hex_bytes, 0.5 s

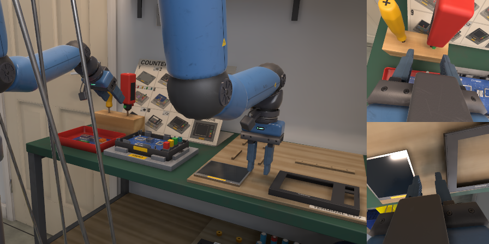R 204 308 775, 0 100 0, 89 0 -46, 30. L -233 211 1120, 34 68 65, 89 0 -47, 56. Base. Camera 357, 1 25 97, 100 -4 0

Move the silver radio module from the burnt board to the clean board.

800800800800800800AE45B06AA80180A37B7E69D6800800800
